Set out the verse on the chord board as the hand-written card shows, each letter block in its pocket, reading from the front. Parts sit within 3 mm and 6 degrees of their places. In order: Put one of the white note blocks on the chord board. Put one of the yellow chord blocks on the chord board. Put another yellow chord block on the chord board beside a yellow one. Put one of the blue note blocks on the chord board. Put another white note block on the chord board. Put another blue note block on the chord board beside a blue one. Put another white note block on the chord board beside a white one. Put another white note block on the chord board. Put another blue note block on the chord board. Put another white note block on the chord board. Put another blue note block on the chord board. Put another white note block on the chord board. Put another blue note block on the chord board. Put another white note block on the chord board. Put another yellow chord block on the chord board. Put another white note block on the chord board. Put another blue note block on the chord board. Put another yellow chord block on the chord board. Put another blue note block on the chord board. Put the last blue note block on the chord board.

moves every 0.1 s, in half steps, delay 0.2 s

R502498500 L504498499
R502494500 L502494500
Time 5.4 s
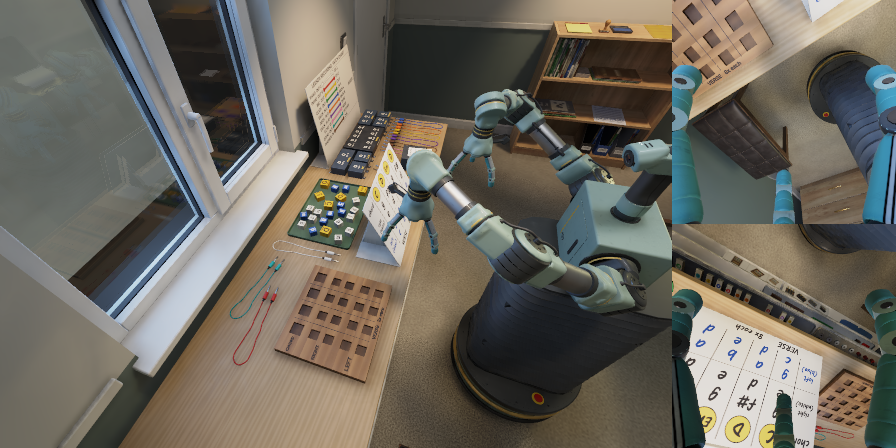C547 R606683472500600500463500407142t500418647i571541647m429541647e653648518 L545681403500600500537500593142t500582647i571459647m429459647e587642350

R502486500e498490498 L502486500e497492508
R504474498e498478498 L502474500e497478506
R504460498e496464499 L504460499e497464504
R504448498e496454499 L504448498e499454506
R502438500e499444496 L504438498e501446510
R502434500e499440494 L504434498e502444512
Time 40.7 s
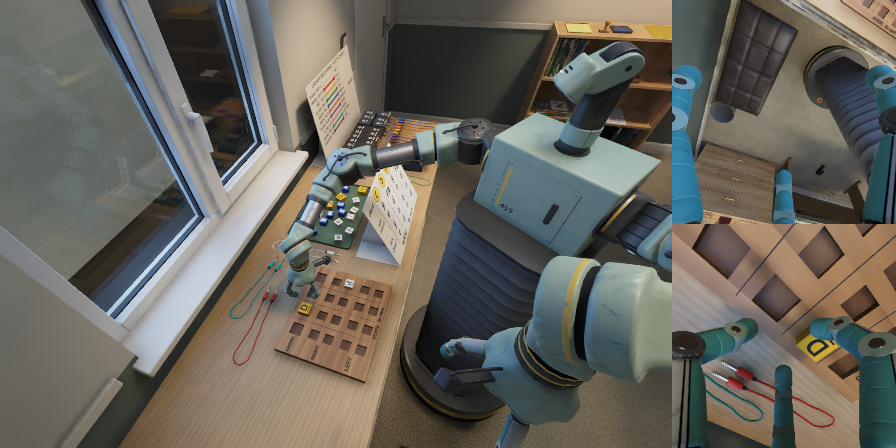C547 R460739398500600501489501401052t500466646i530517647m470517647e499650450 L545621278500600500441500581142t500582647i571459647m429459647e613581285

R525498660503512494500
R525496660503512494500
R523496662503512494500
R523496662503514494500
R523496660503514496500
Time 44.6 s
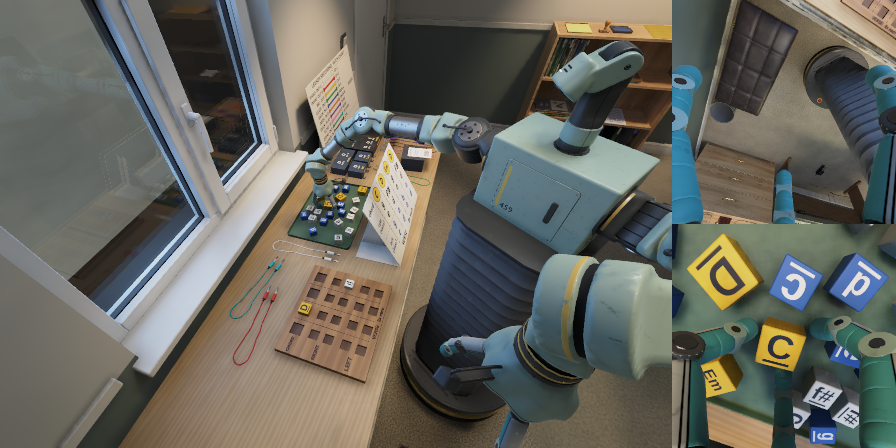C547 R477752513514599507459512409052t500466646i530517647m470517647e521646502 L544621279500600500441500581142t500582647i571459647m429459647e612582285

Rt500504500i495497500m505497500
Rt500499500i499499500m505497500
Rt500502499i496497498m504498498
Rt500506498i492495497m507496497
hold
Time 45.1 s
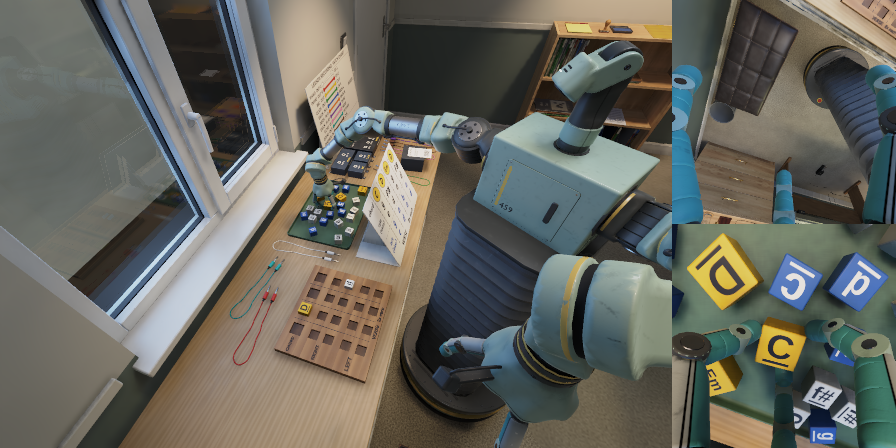C547 R477752513514599507459512409043t500469647i526515647m475514647e521646502 L544621279500600500441500581142t500582647i571459647m429459647e612582285

R502494500
R502478500
R502460498
R500438484498494500500
R499428462496486501500
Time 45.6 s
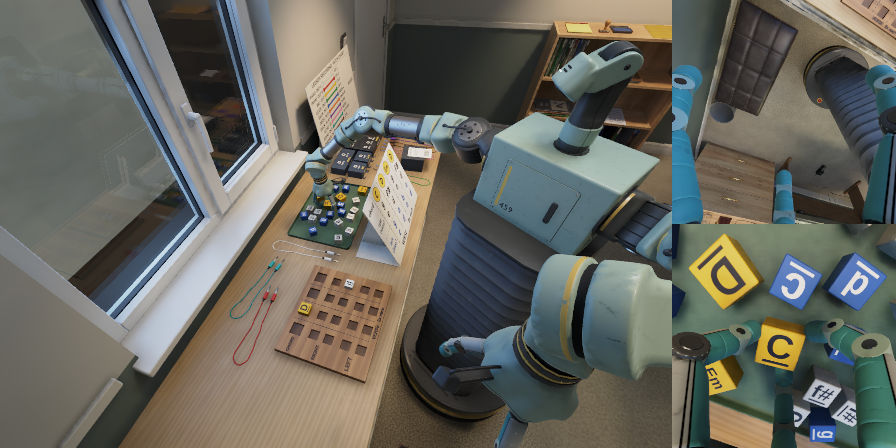C547 R477750513514599507460512409041t500470646i525514647m476514646e521645502 L544621279500600500441500581142t500582647i571459647m429459647e612582285

R492438422494462501500
R487458385490438503500
R481478357488416504500
R478490346488408504500
R477494344488406504500
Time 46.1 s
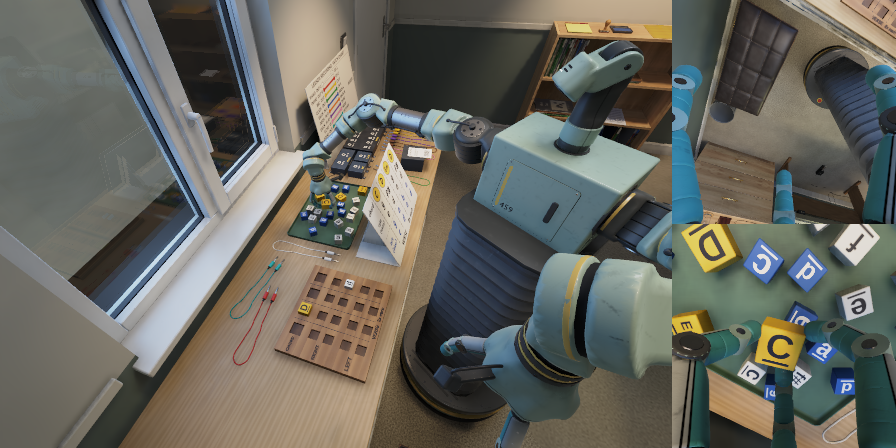C547 R475739499512599506483508402041t500470646i525514647m476514646e524638506 L545621279500600500441500581142t500582647i571459647m429459647e612582285

R479496343488408504500i494494497m505497498
R480496345491408505500
R482496345491408507500
R482496345493406507500e445514417
R479496343495406507500
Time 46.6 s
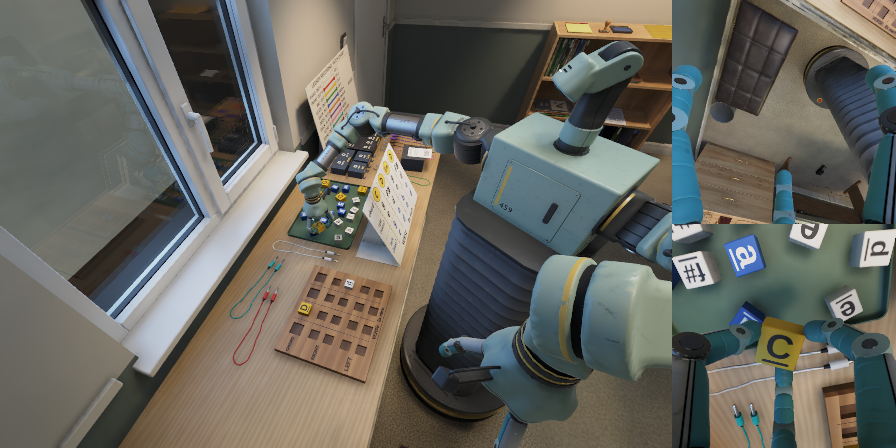C547 R469739465505600504551501414041t500470646i525514646m476514646e517641498 L544621279500600500441500581142t500582647i571459647m429459647e612582285

R479496343497406508500
R480496345497408508500
R480496345497408508500
R480496345499406510500
R480496345501406510500
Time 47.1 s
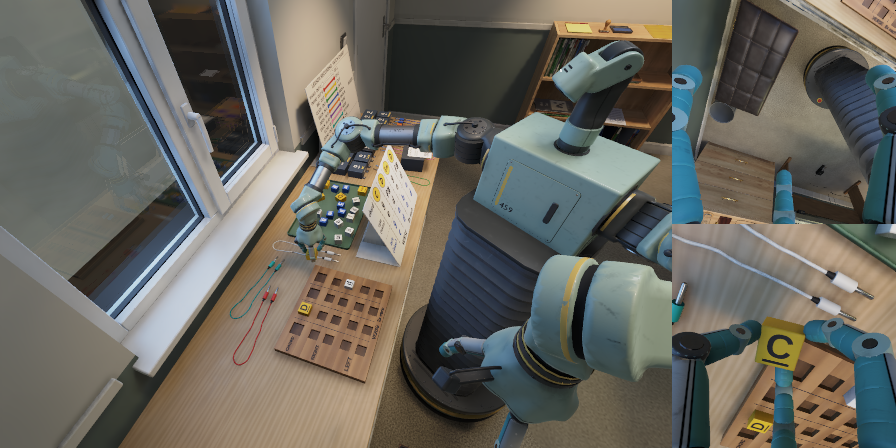C547 R463739432498600502594502467041t500470646i525514646m476514646e506644479 L544621278500600500441500581142t500582647i571459647m429459647e613581285

R482496345504406512500
R480496345504408512500
R480496345506408511500
R480498351506410511500
R483500359508416511500
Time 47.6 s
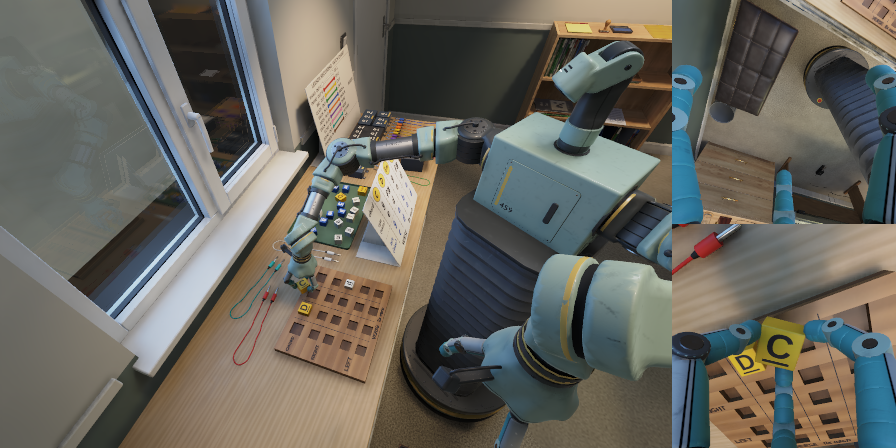C547 R457739398490600499593509536041t500470646i525514646m476514646e498646454 L544621278500600500441500581142t500582647i571459647m429459647e613581285

R486508379505430509500m504496498
R489516401505448507500
R494526436503470506500
R497530464
R500522488500496502500
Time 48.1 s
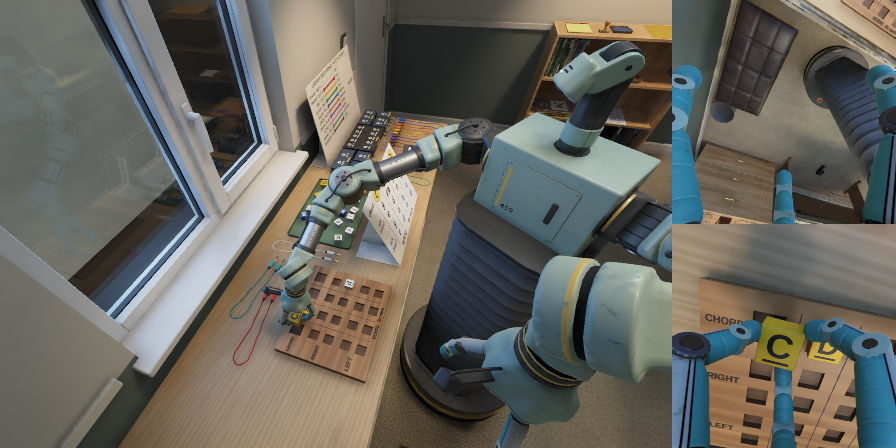C547 R453741370486599497560511579041t500470646i525514646m476513646e500650425 L544621278500600500441500581142t500582647i571459647m429459647e613581285

hold
hold
R504496503
Rm504498499
R504496503
R507498505496502501500
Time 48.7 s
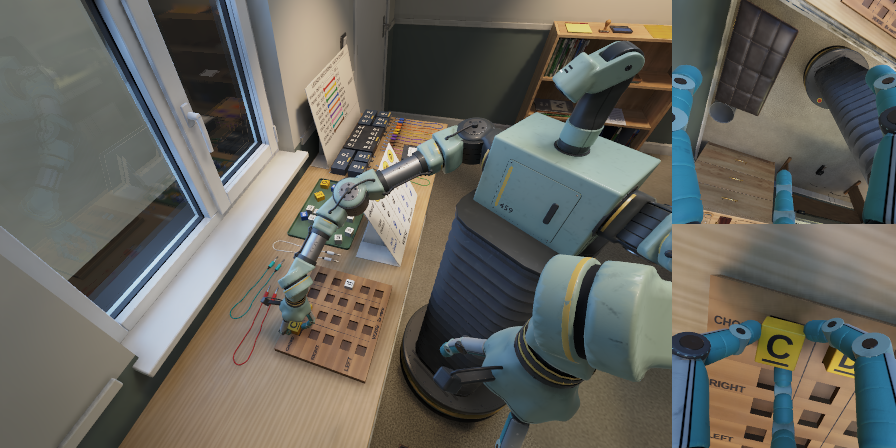C547 R452745367485599497557511581041t500470646i525514646m476513646e503655418 L545621278500600500441500581142t500582647i571459647m429459647e613581285

R507500507494504499500
R507502509
R505504505
R504506503
R504506501
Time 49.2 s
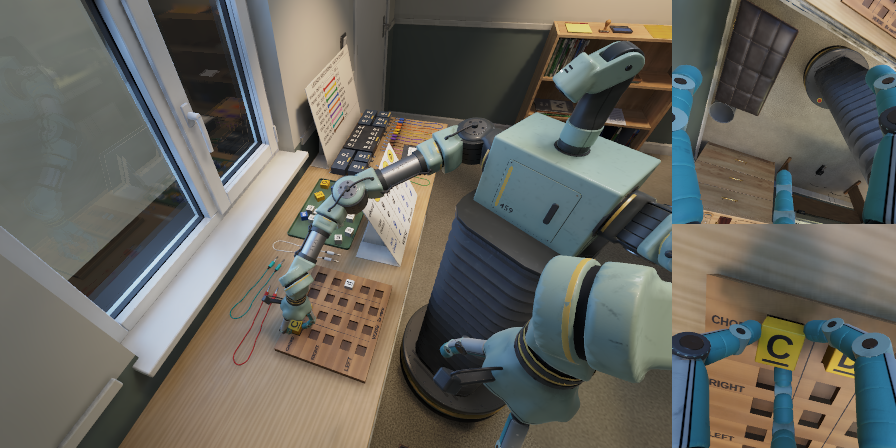C547 R453746368485599495559513580041t500470646i525514646m476513646e502655420 L544621278500600500441500581142t500582647i571459647m429459647e613581285

R504504501
R504502501
hold
R504498501
hold
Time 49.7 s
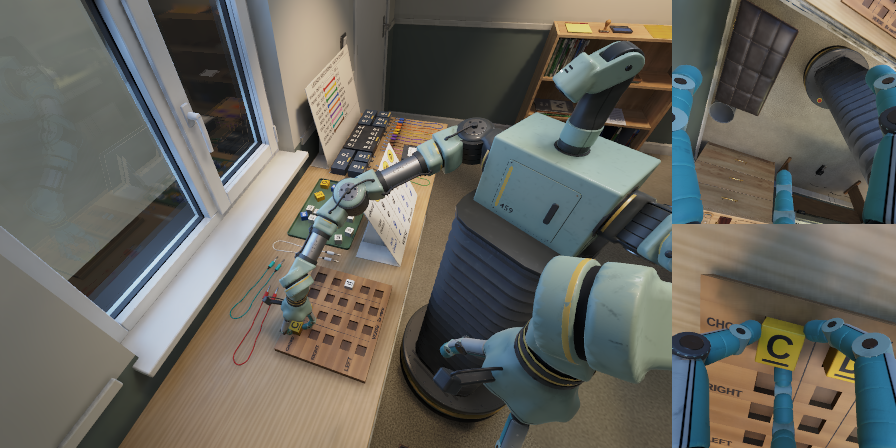C547 R453748368485599495559513580041t500470646i525514646m476513646e503657420 L544621278500600500441500581142t500582647i571459647m429459647e613581285

hold
hold
hold
Ri494494498m504499499
R505496505
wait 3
Rt500505498i495495498m503499499
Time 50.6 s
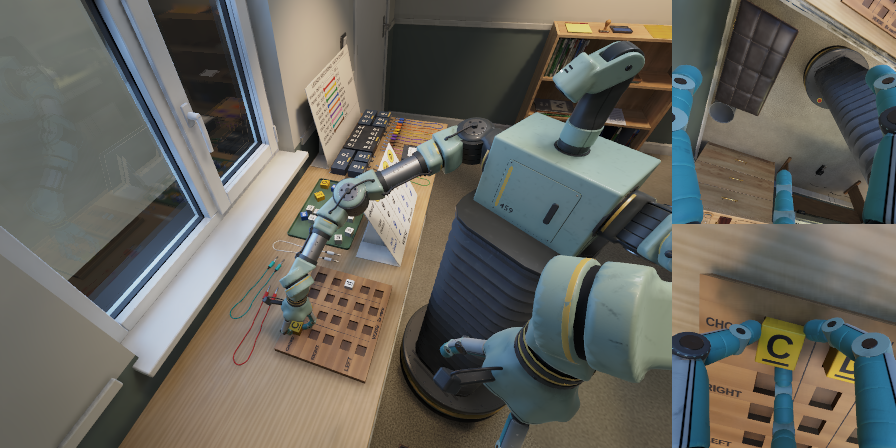C547 R453748368485599495559513580041t500470646i525514647m476513646e503657420 L544621278500600500441500581142t500582647i571459647m429459647e613581285

R504498503t500502500i498498500m501500500
Rt500499500i501500500m499500500
R504500503t500498500i502501500m498501500
R504496503t500497500i503502500m497502500
R504490501t500497500i503502500m497503500
R504476501m497503500
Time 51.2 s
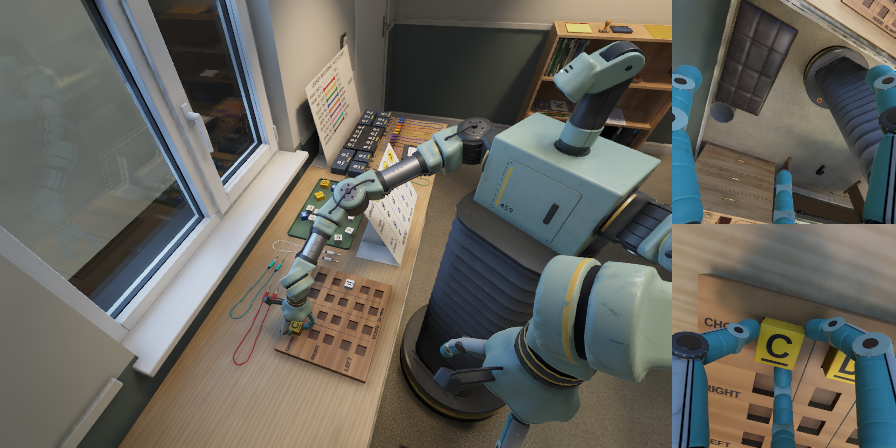C547 R453748368485599495559513580045t500467647i527514647m474513646e503657420 L545621278500600500441500581142t500582647i571459647m429459647e613581285

R505462505t500499500i502501500m497502500
R508450527502496500500i501501500
R513450555502492500500m499501501
R520458590504480499500
R526474620506470497500m500501500
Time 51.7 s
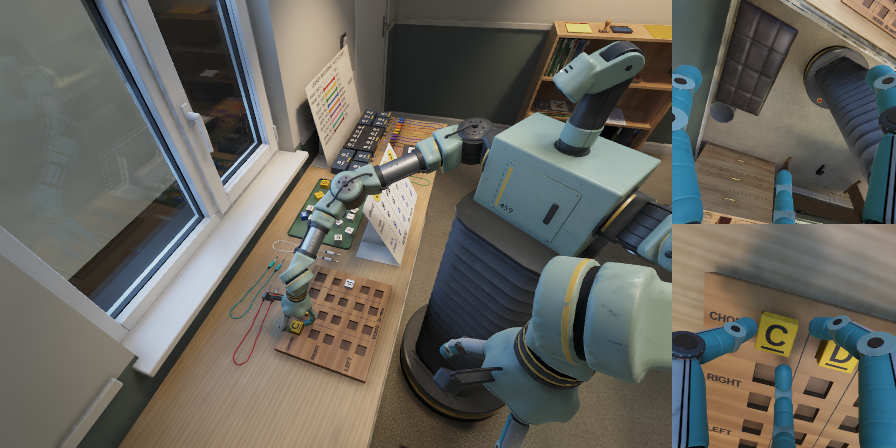C547 R453742370485599495558513581052t500465647i530516647m471516646e501653423 L544621278500600500441500581142t500582647i571459647m429459647e613581285

R529488639508462497500
R530494647508460497500
R532498649507460495500
R532496649505460495500e516472619
R532496647505458495500e521476610
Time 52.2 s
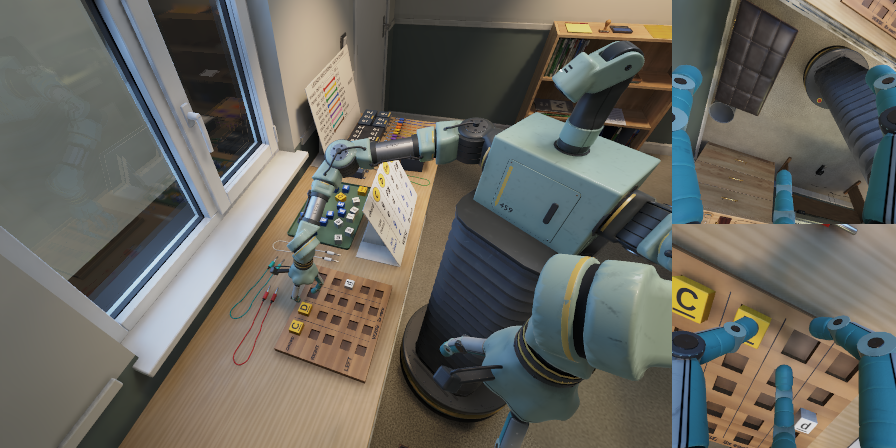C547 R459738397487599496537508592052t500465647i530517647m471517646e498645449 L544621279500600500441500581142t500582647i571459647m429459647e613581285

R532496647506458497500
R532496647507458495500
R532496649507460495500
R530496647505460495500
R532498649505458495500
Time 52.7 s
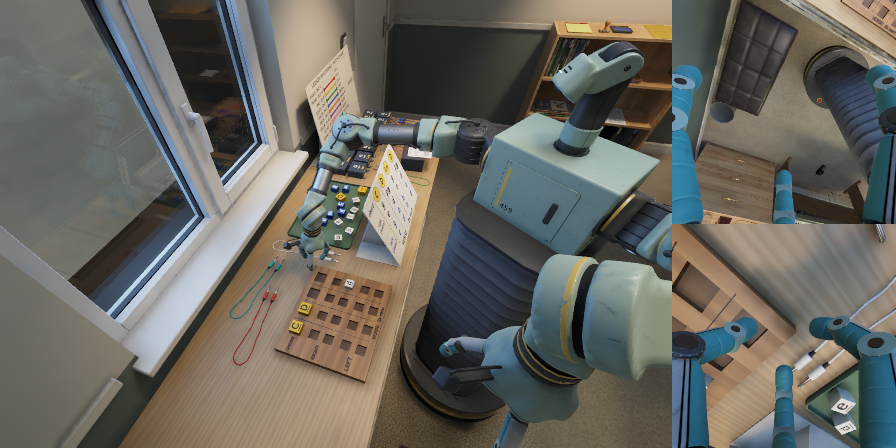C547 R465738429491600497507503600052t500465647i530517647m471517646e504639476 L544621279500600500441500581142t500582647i571459647m429459647e613582285

R532498647503458496500
R532496649503458496500
R532496647503458496500
R530496647503458496500
R529498641503460496500
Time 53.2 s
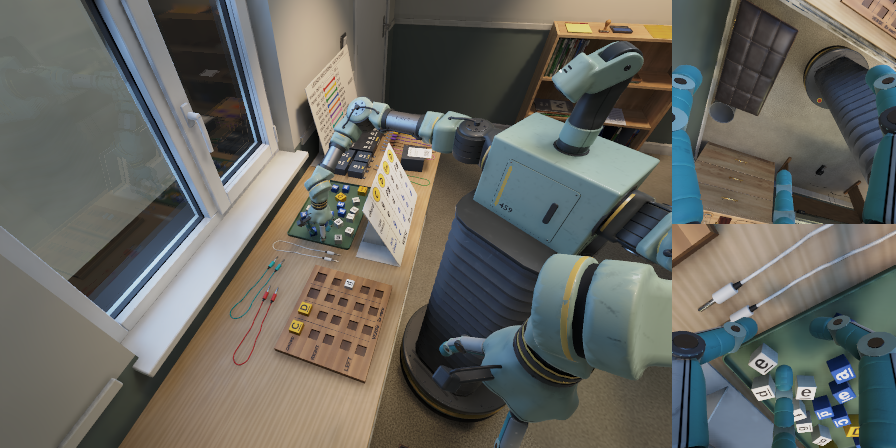C547 R472738461496600498477501597052t500465647i530517647m471517646e516636497 L544621279500600500441500581142t500582647i571459647m429459647e612582285

R527500632503462496500
R523502614504468497500
R521506596504474497500
R515512571502484498500
R512516547
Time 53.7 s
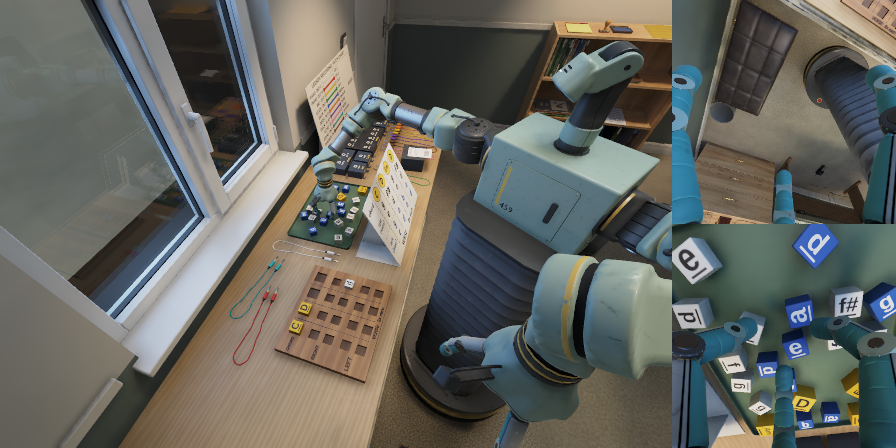C547 R478739490499600499451500587052t500465647i530517647m471517646e529635511 L544621279500600500441500581142t500582647i571459647m429459647e612582285

R507512525500496500500
hold
hold
hold
hold
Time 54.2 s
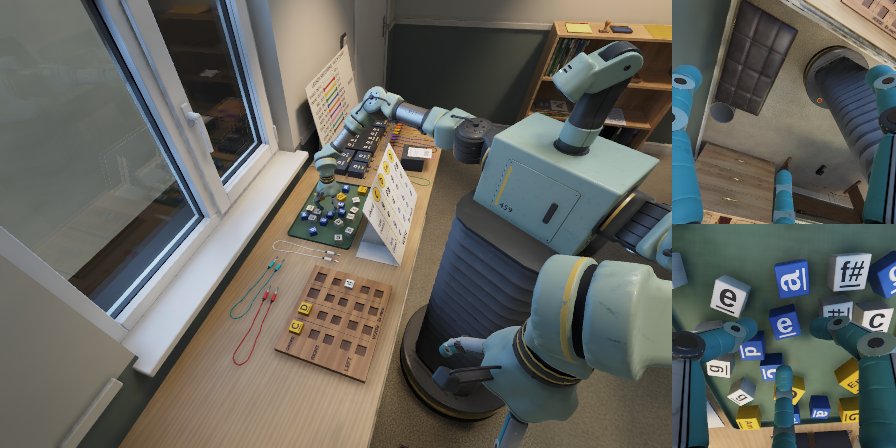C547 R479742499500600500446500584052t500465647i530517647m471517646e530635512 L544621279500600500441500581142t500582647i571459647m429459647e612582285

hold
R501496496
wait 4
R504510497t500501500i498499499m501499500
R503522496t500505499i493496498m505497499
R501534496t500504500i497498500m503498500
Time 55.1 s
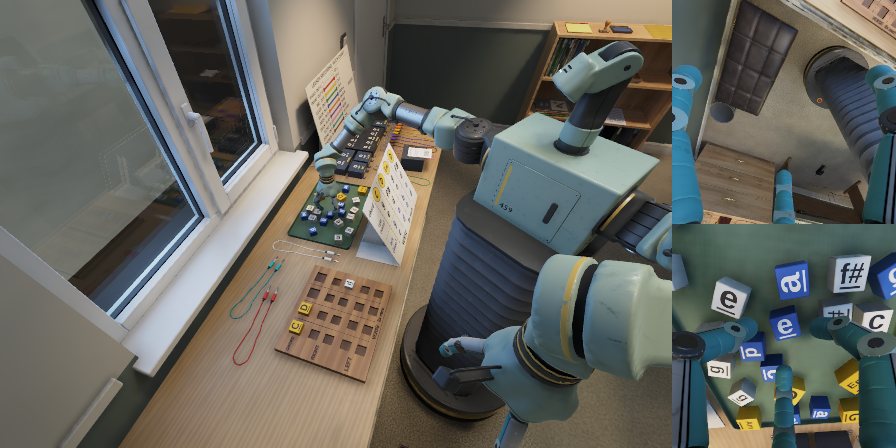C547 R479742498500600500446500584052t500465647i530517647m471517646e530635512 L544621279500600500441500581142t500582647i571459647m429459647e612582285

R502536498t500503499i497499499
R502534500t500505498i494497498m506496498
R504528499t500501500i498499500m501499500
R502516500t500504499i496497499m505497498
Rt500498501i504502501m498502501
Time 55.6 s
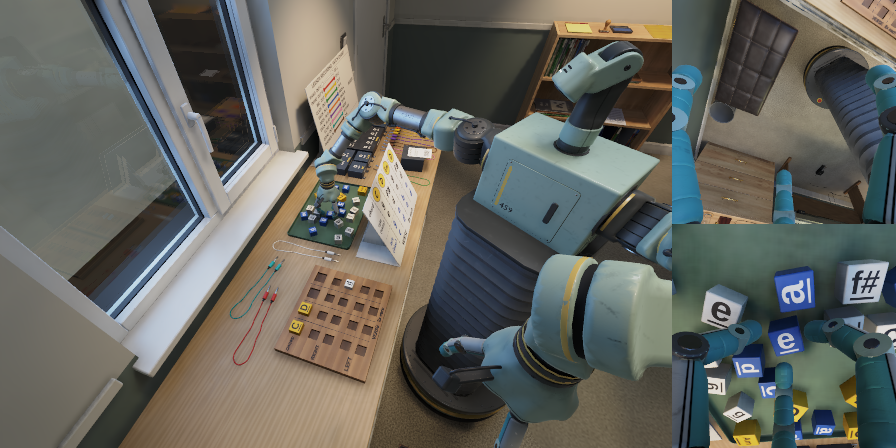C547 R479749498500600500446500584042t500470646i524514645m474515646e526637508 L544621279500600500441500581142t500582647i571459647m429459647e612582285

Ri504502501
Rt500498501
Rm498501501
Rt500503501i497499501m503498501
Rt500504500i496498500
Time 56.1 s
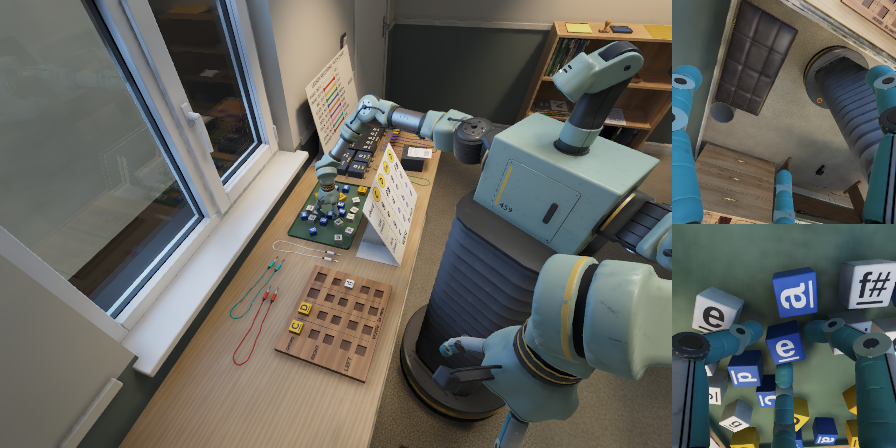C547 R479751498500600500446500584042t500470646i526514646m475515646e525638507 L544621279500600500441500581142t500582647i571459647m429459647e612582285

R504498497t500505500i496498500m504497500
Rt500505500i495497500m505497500
R504500499t500505500m505497500
Rt500501500i499500500m501499500
R504496499t500503498i495497497m505497497
